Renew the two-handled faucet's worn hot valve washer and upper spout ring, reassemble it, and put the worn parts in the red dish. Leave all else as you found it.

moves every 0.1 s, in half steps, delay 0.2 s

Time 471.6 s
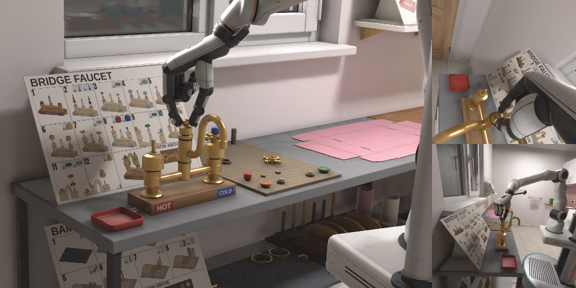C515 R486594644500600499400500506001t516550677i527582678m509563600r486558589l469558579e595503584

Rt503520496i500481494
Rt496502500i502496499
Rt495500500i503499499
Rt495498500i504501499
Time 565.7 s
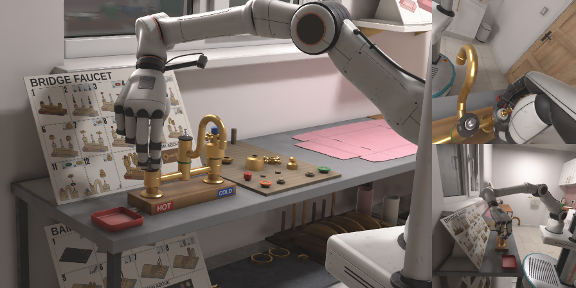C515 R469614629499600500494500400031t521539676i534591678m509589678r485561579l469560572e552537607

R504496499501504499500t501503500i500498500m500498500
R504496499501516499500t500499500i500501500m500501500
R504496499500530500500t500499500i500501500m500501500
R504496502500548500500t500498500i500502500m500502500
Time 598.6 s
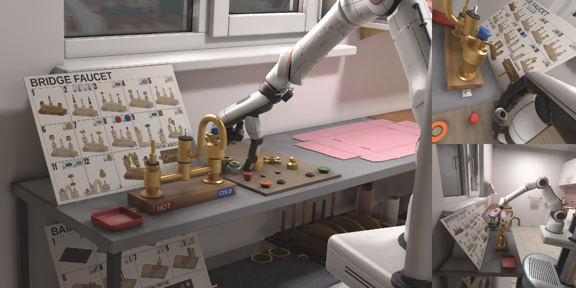C515 R516633692500600500400500506045t521531677i534598678m509597678r486560582l468559575e589517616

R512414489r500498507l501498504
R522408480r500498505l501500502
R529420470r500500503l500500502
R531440469r500500502
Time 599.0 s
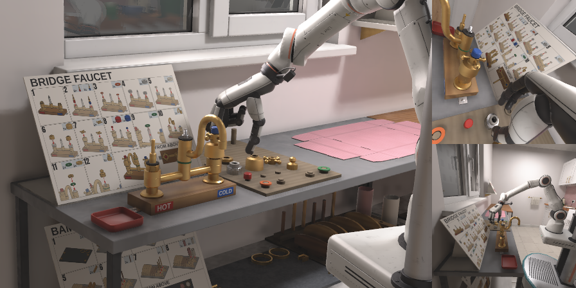C515 R518616691500600501400500506050t521531677i534601678m509602678r486557591l470555583e594511607

R524460475
R518474484l501500501
R510488490
hold
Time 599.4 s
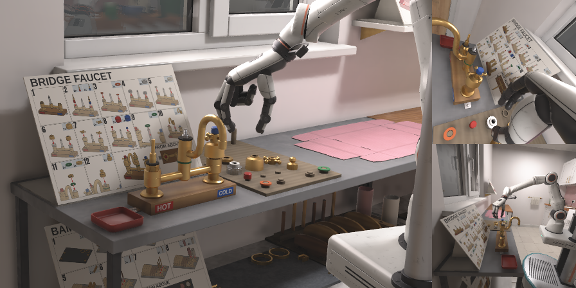C515 R523604685499600501400499506050t521531677i534601678m509602678r486557594l469555584e598506599

hold
hold
R501498499
hold
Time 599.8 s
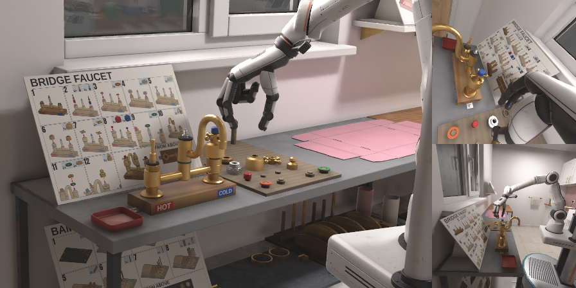C515 R523604685500600500400500506050t521531677i534601678m509602678r486557594l470555585e598506599

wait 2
Rt501499500i500503500m500499500
Rt500490502i498514503m499488495
Rt500473502i495531502m498465467
Rt501465500i493533499m499465446
Rt500466496i493527496m498481447
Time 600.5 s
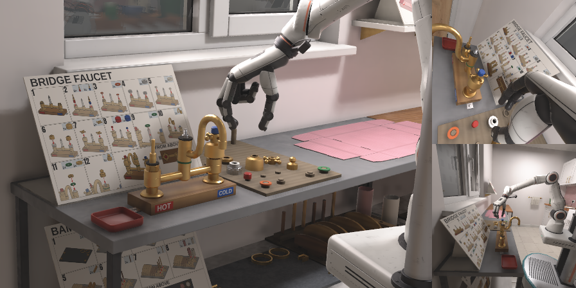C515 R523604685500600500400500506057t521524678i533612681m509592673r486557594l470555585e598506599

Rt500480496i494518496m501493469
Ri495509497m502497488
Rm501499492
Rt500499500m501501494
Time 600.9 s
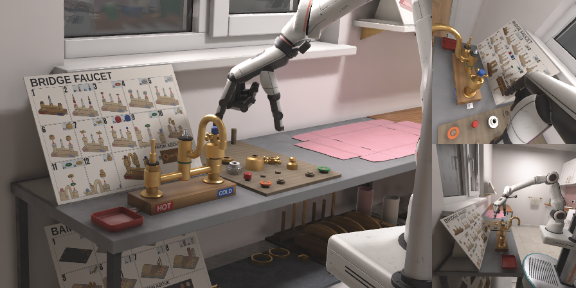C515 R523604685500600500400500506098t521486676i525647677m508562613r486557594l470555585e598506599

Ri499500500
R501490499t500511501i499487502
R501478499t500516501i499482502
R495460491497500500500i500485501
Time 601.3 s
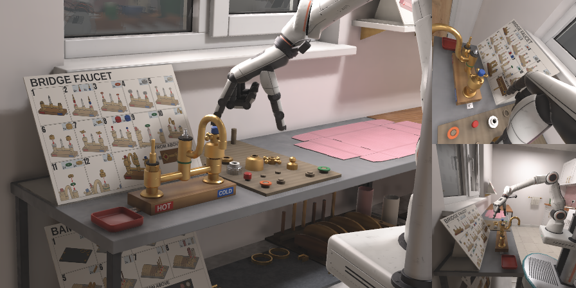C515 R523604685500600500400500506099t521485675i522648676m509562606r486557594l470555585e598506599

R485446481t500510500i500489500
R469444464t500512500i500488500
R450452443497500500500t500514500i500488500
R433466431t500513500i500488499
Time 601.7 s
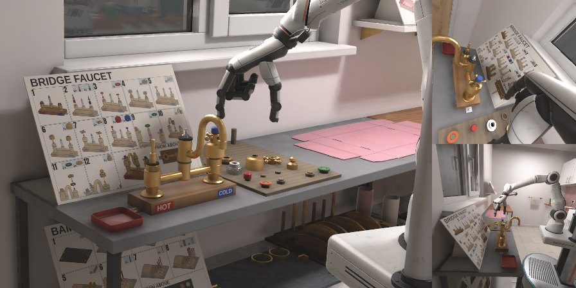C515 R521595682500600499400500506070t521503676i521626678m509562606r486557594l470555585e599505596

R426480432t500510499i500488490
R422488431499498501500t500510493i501488483
R422494436497498503500t500510486i502489482
R419498436497500503500t500507487i502492489
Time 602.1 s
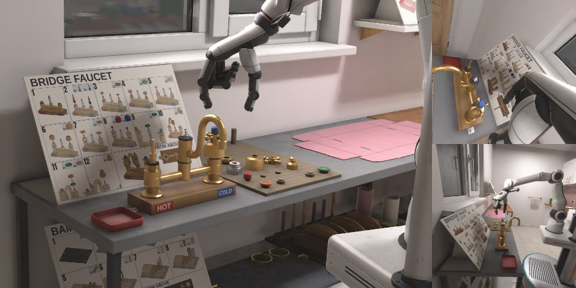C515 R505589668501600498400501506044t521520676i521607671m509562606r486557594l470555585e597504590

R417498438t501503492i501497496
R420498435497500503500t502506491i500498499
R423498432
R435498427
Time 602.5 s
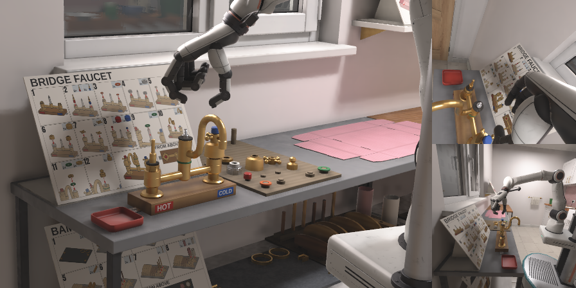C515 R487588655501600496400501506030t522529661i524598657m509562606r486557594l470555585e591505589

R445498415497500503500t500502499
R458512416
R471536428t499499501i500498499
R483564450t500501500i500500499
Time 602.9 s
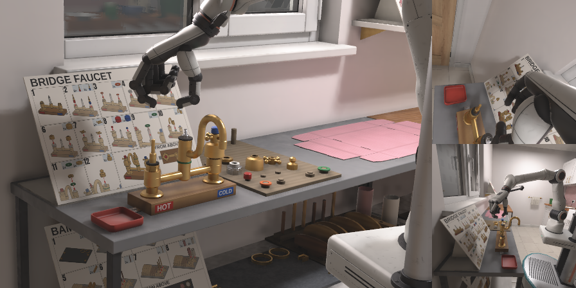C515 R472589638501600494400501506024t523534655i524597657m509562606r486557594l470555585e588505586

R495588477497500503500i500501500
R501596499i500501501
R504584504497502503500
R506564503
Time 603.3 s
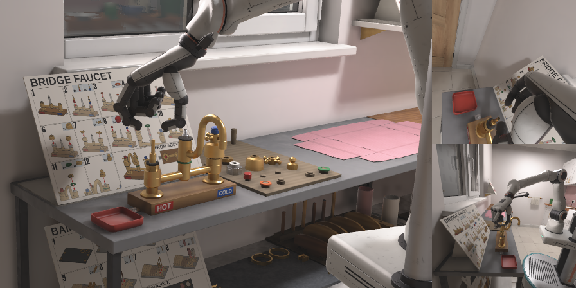C515 R468601629500600493400501505024t523535655i524597656m509562606r486557594l470555585e585506585

R504544502499500501500
R504524502
hold
hold
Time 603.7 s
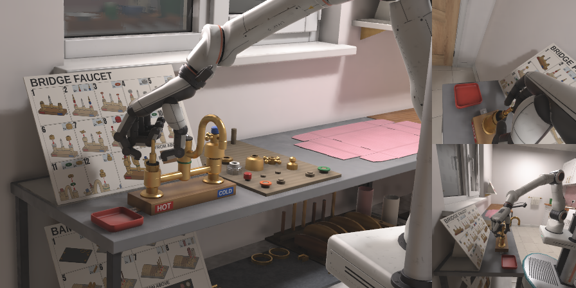C515 R468617630500600491400500506023t523536655i524598657m509562606r486557594l470555585e580508589

hold
hold
R503500500t501503500i500497500
Rt501505500i500495500
Ri501495500
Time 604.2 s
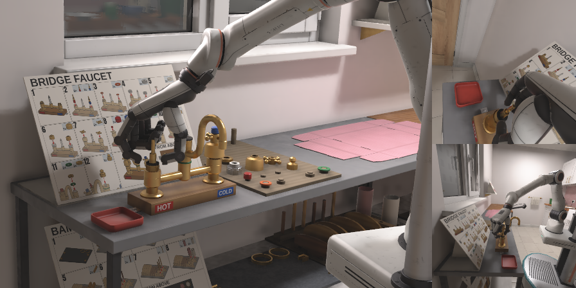C515 R469617630500600491400500506023t523536655i524598657m509562606r486557594l470555585e581508589

Ri501495500
Rt500502500i500495500
Rt500502500i500495500
Rt500503500i500495500
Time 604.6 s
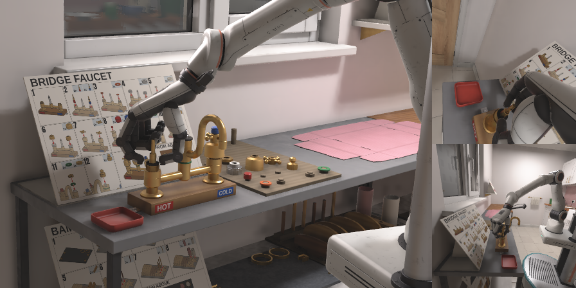C515 R469617630500600491400500506015t524541655i525591657m509562606r486557594l470555585e581508589

Rt500503500i501494500
Rt500500499i501494500
Rt500500499i500498499
Rt500503498i500498497m500500496r500500496l500501497
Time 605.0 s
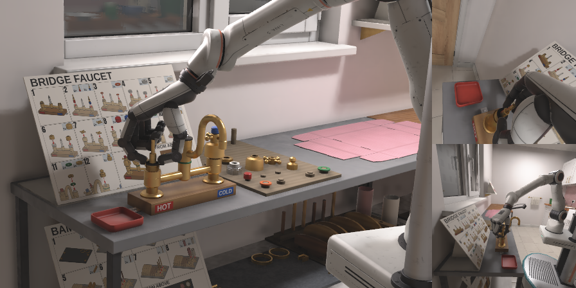C515 R469617630500600491400500506010t524543655i525586658m509562606r486557594l470555585e581508589

Rt501504499i500499498m500499495l501500496
Rt501505499i501497499m500500495r500500496l501500496
Rm500500495r500500496l501501496
Rm500500496r500500496l500501497
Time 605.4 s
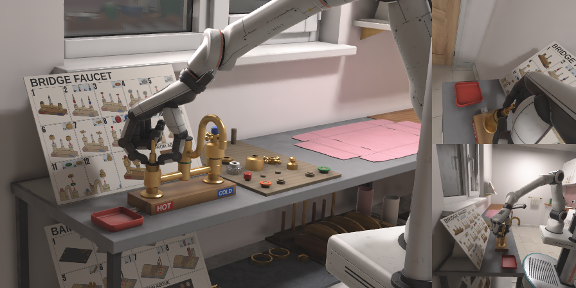C515 R469617630500600491400500506010t524542654i525585656m509562602r486557591l470556582e581508589

Ri500496499m500500496r500501496l500501497
hold
hold
R503486500m500501499r499502498l500501499
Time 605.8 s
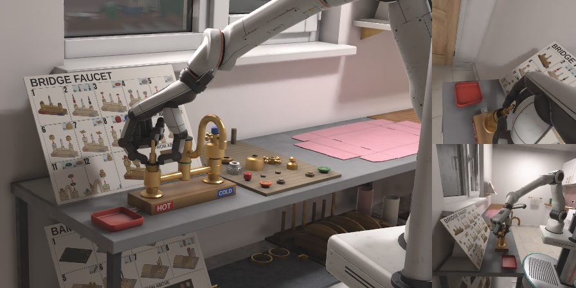C515 R469617630500600491400500506010t524543655i526585657m509562596r486557586l470557578e581508589

R503468500
R503442500
R500426497
R486420488
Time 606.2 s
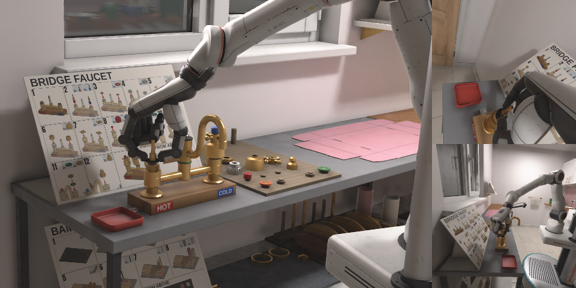C515 R469613630500600491400500506010t524543655i525585657m509563594r486559584l469558576e583507588

R470428476
R449464457499500499500
R440508441
R454552433
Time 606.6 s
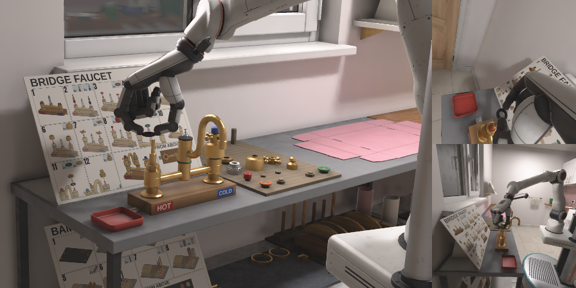C515 R464597627499600492400500506010t524543655i525585657m509563594r486559584l469558576e583507585

R478572433
R493582430
R495582433
R498574442
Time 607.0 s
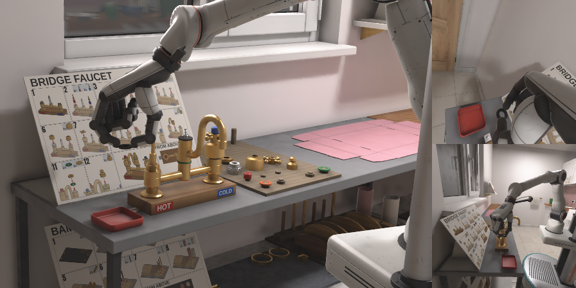C515 R455609613501600491400501506010t524543655i525585657m509563594r486559584l469558576e576509583

R498562450
R500542465
R501528477
R503512489
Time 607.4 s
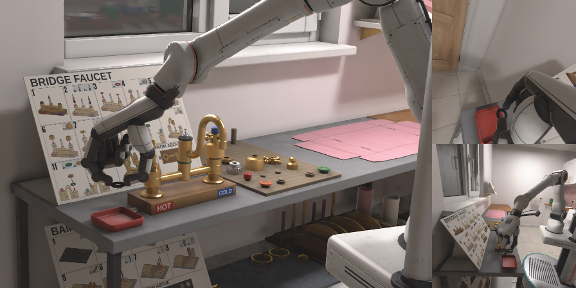C515 R453624601500600491400501506010t524543655i525585657m509563594r486559584l469558576e572510581

R503502497
R503498500
hold
hold
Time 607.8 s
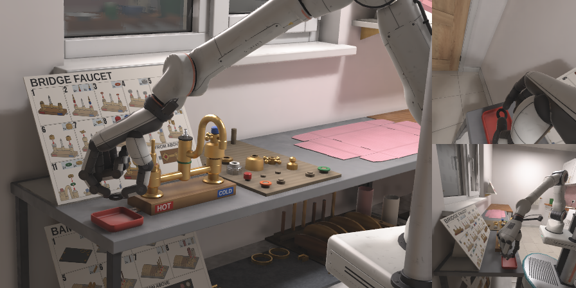C515 R453626599500600491400500506010t524543655i525585657m509563594r486559584l469558576e572511581

hold
R501510499
R500524500
R500538500
R500544500
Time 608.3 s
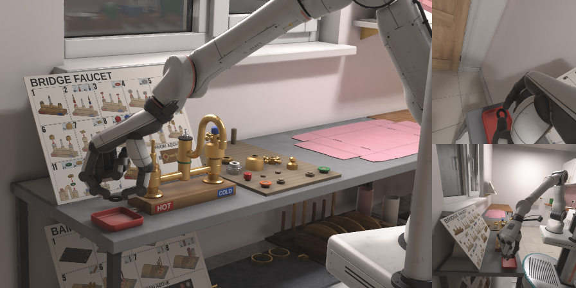C515 R453629599500600491400500506010t524543655i525585657m509563594r486559584l469558576e570512581

R501540499
R501526499
R503512500
hold
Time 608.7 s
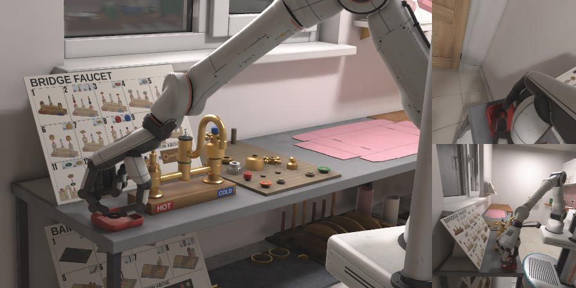C515 R453637599500600491400501506010t524543655i525585657m509563594r486559584l469558576e567514583

hold
Rt500503499i500497499
Rt500501500i500499500
R501496499500498500500t500499500i500501500
Rt500498500i500502500
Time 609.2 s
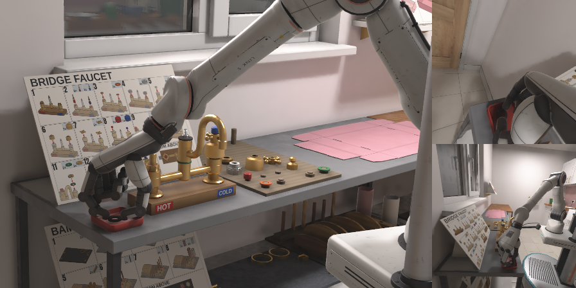C515 R453638599500600491400500506010t524543655i525585657m509563594r486559584l469558576e566514583

Rt500497500i500503500
R503496500t500494500i499509500m500499505r500498504l500499502
R503486500t499490500i498513499m500499508r500498507l500500504
R501468501t499493500m500500508l500500504
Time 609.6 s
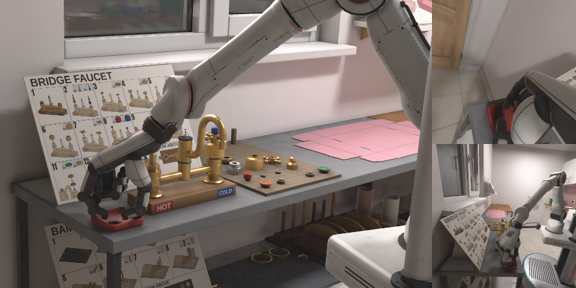C515 R453638599500600491400500505014t524540655i525588657m509563595r486559584l469558576e566514583

R503444509t499498500m500500505r500501504l500500502
R505428517t500501500i500501500r500500503l500500502
R507414534m499500502r500500503l500500502
R508408547500500500500
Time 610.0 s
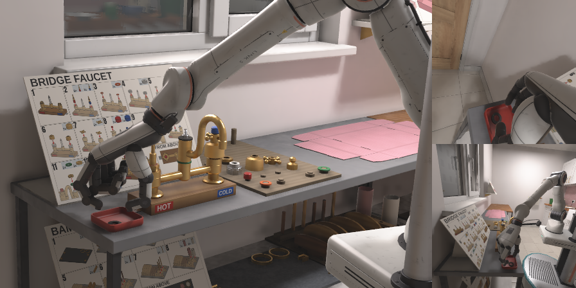C515 R453630600500600491400500505027t523533655i523600657m509562604r486558591l469558580e571511582

R508406553m500500501l501499501
R509406554l501499501
R511408556l501499501
R514410556l501499501
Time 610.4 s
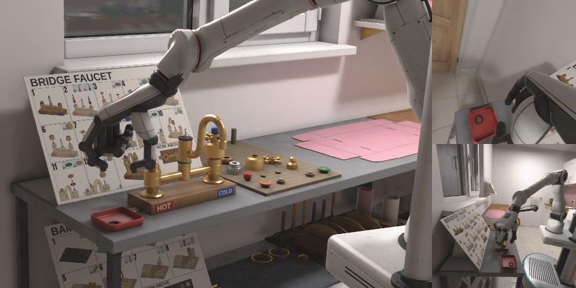C515 R454610610499600491400499505026t524534655i523600657m509562606r486557593l469557583e578508583

R528420559
R544434565l501499501
R564458572
R578480569
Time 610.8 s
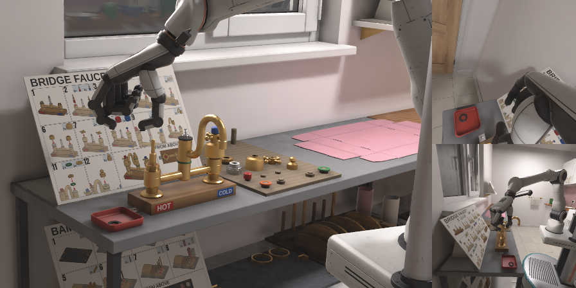C515 R459592622499600491400500505026t524534655i523600657m509562606r486557594l470556584e583506585

R584494567
R584502564
R574526556
R559550543
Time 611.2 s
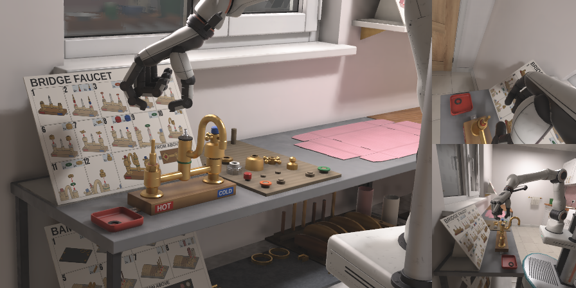C515 R476588637499600491400499505026t524534655i523600657m509562606r486557594l470555584e592504585

R533568524500502497500
R514570509
R503556500501500499500
R503534497
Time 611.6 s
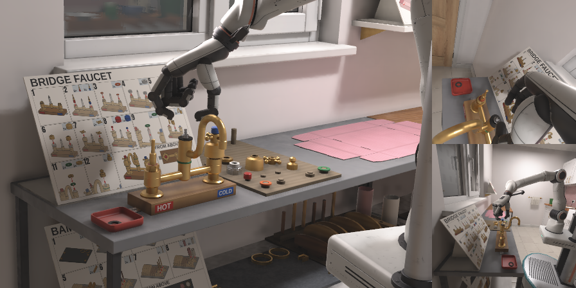C515 R486599645499600491400500506026t524534655i523600657m509562606r486557594l470555584e592504588

R504514499
hold
hold
R501498499
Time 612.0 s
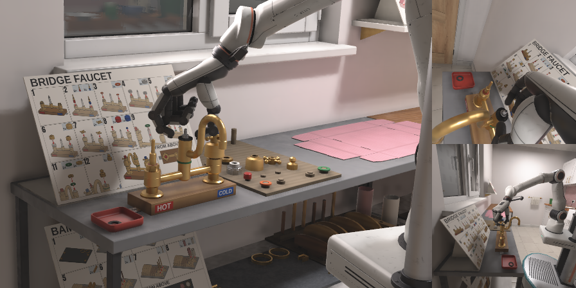C515 R486606645500600491400500506026t524534655i523600657m509562606r486557594l470555584e591505589

Rt500504500i500497500
R501498499t501506500i501495500
R501496499i501495500
Rt500503500i500495500
R501498499t500502500i500495500
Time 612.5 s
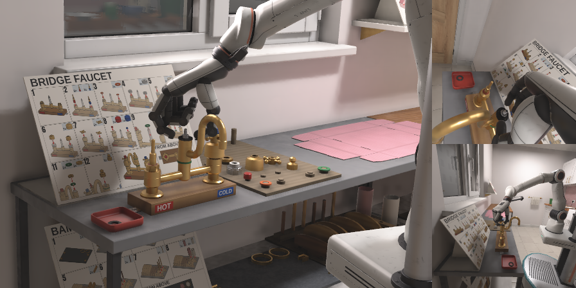C515 R486606645500600491400500506020t524538655i524596657m509562606r486557594l470555584e591505589

Ri500495500
Rt500502500i501495500
Rt500503500i501495500
Rt500499500i501495500
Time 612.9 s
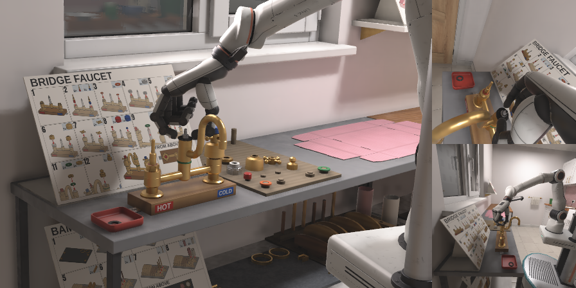C515 R486606644500600491400500506015t524541655i524591657m509562605r486557594l470555584e590505589

Rt500500499i500499499
Rt500503498i500498498m500500497r500500497l500500498
Rm500499495r500500496l500500496
Rt500504499i500497499r500500496
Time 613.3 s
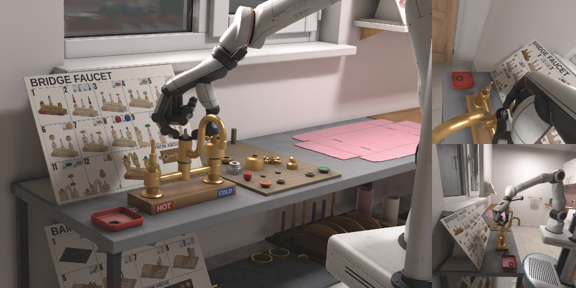C515 R486606644500600491400500506013t524540655i525587657m509562605r486557594l470555584e590505589

Rm500500495r500500496l501501496
Rt501504499m500500496r500500496l501501497
Rm500500496r500501496l501501497
Rm500501497l500501498
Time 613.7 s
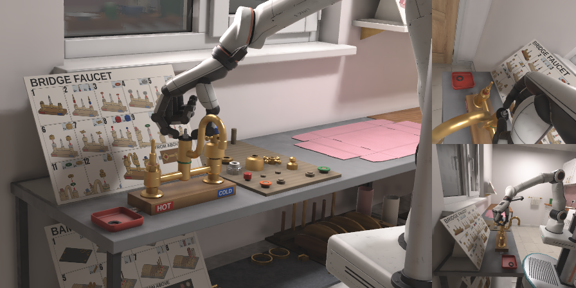C515 R486606644500600491400500506012t524541655i525587656m509561600r486557589l470556580e590505589

hold
Rm500501498r499502498
R503496500
R503484500
R501468499
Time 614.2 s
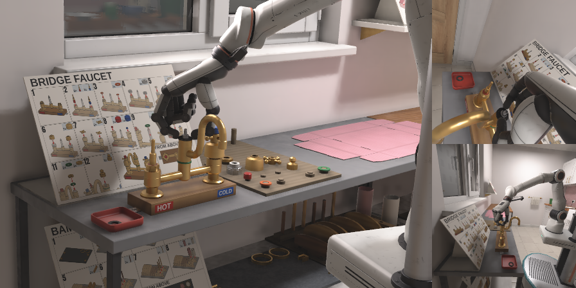C515 R486606644500600491400500506013t524541655i525588656m509562594r486559584l469557576e590505589

R499446496
R490434490
R464450468
R435476445
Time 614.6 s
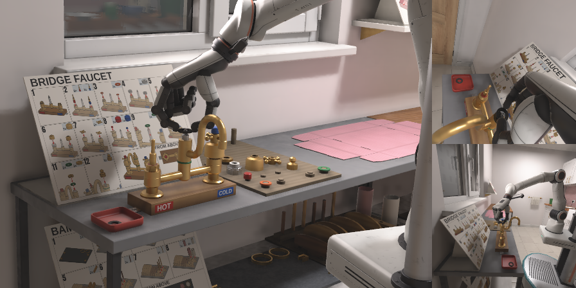C515 R485598644499600491400500506013t524541655i525588657m509562594r486559584l469558576e592504587

R420496435
R417500432
R425510434
R430524431
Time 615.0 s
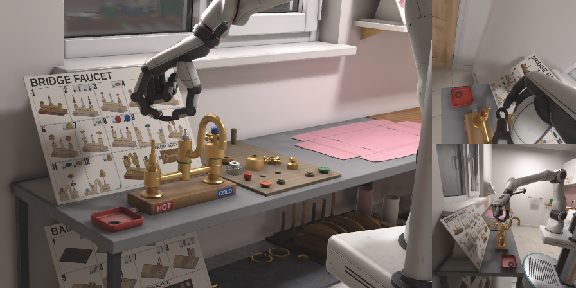C515 R470594633500600491400501506013t524541655i525588657m509562594r486559584l469558576e586506586

R448550436
R468574442
R486588450
R496592455
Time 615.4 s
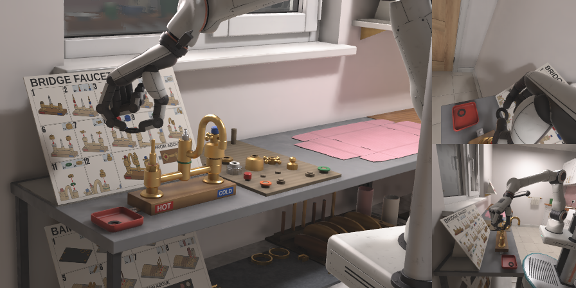C515 R457599621501600491400501506013t524541655i525588657m509562594r486559584l469558576e579508585

R500586462
R500572467
R501550477
R502532485
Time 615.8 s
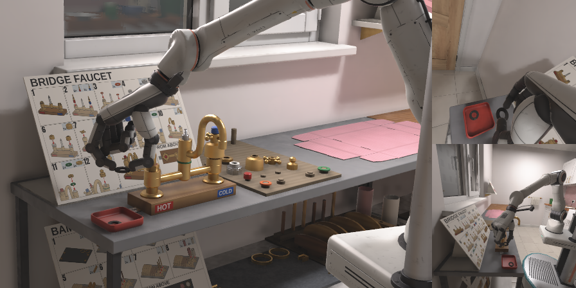C515 R454620610500600491400501506013t524541655i525588657m509562594r486559584l469558576e573511584

R502512493
hold
hold
hold
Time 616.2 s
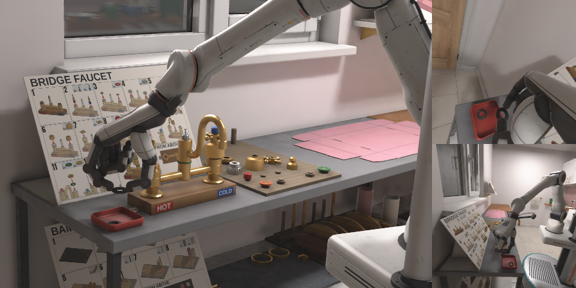C515 R454626608500600491400500506013t524541655i525588657m509562594r486559584l469558576e571511584

R501510499
R499524496
R497540494
R497546494
